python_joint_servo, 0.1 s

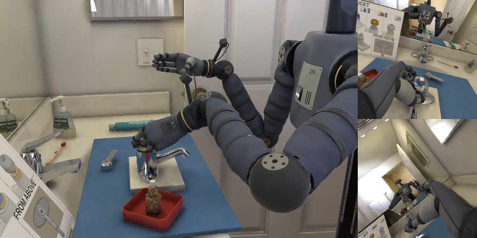R joints 6 14 19 141 43 -53 64, 494 -227 290, 62 78 -5, 75 -58 30, 96, tips 15 -12 123, 21 106 124, 4 106 125, -13 107 122, -28 104 102. L joints 64 36 -75 121 18 -77 132, 561 31 118, 40 -63 -67, -84 -54 1, 33, tips 14 -13 124, 14 -78 125, 6 -45 63, -10 -43 55, -22 -41 51. Torso joints 622. Base. Camera 493 870 453, -2 -95 -31, -100 3 -1
right.servo_j([0.113, 0.249, 0.324, 2.459, 0.757, -0.927, 1.110])
right.gripper.move(0.096)
right.move_thumb(0.015, -0.012, 0.123)
right.move_index(0.021, 0.106, 0.124)
right.move_middle(0.004, 0.106, 0.125)
right.move_ring(-0.013, 0.107, 0.122)
right.move_little(-0.028, 0.104, 0.102)
left.servo_j([1.121, 0.635, -1.317, 2.116, 0.318, -1.351, 2.303])
left.gripper.move(0.033)
left.move_thumb(0.014, -0.013, 0.124)
left.move_index(0.014, -0.078, 0.125)
left.move_middle(0.006, -0.045, 0.063)
left.move_ring(-0.010, -0.043, 0.055)
left.move_little(-0.022, -0.041, 0.051)
torso.move(0.622)
base.move(0.000, 0.000, 0.000)

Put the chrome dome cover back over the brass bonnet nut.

left.servo_j([1.112, 0.635, -1.320, 2.111, 0.306, -1.343, 2.305])
left.gripper.move(0.018)
left.move_thumb(0.015, -0.037, 0.120)
left.move_index(0.017, -0.054, 0.120)
left.move_ring(-0.010, -0.043, 0.056)
left.move_little(-0.021, -0.041, 0.051)
